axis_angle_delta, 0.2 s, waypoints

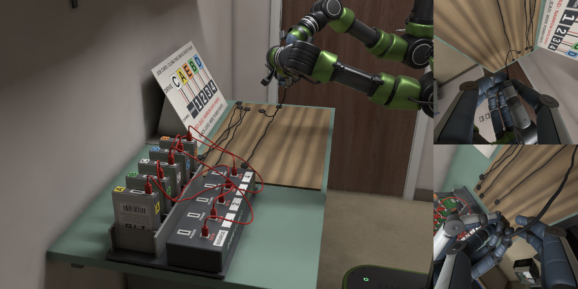R 483 40 264, 27 27 -92, -52 -77 -38, 32, tips 0 -25 146, 12 24 146, -12 24 147. L 496 51 261, 7 -75 -66, 83 -32 46, 11, tips 0 15 145, 12 -7 146, -12 -18 147. Base. Camera 316 1422 690, 24 -87 -43, -96 -26 -2

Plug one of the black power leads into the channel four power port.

right position: 0.0 0.0 0.0; gripper: 3.2; thumb: 0.0 0.0 0.0; index: 0.0 -0.1 0.1; middle: 0.0 0.0 0.0
left position: 0.0 0.0 0.0; gripper: 0.0; thumb: 0.0 -0.7 -0.3; middle: 0.0 1.4 -0.5
base: 0.0 0.0 0.0
